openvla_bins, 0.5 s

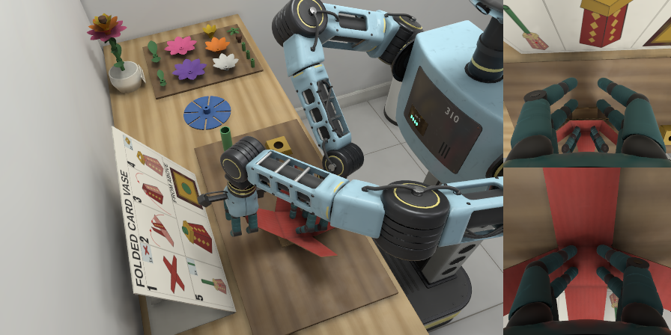R 129 135 958, -30 68 67, 28 74 -62, 27, tips 18 -22 131, 19 21 132, -19 22 131, -19 -22 131. L -29 126 883, -6 65 76, -27 -74 61, 27, tips 19 22 131, 19 -21 131, -19 -22 131, -19 23 131. Base. Camera 882, -7 -62 -78

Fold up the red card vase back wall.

128 128 128 128 128 128 65 128 128 128 128 129 128 128 128 128 128 128 127 166 105 115 133 140 118 63 128 128 128 128 128 128 128 128 128 128 128 128 128 128 128
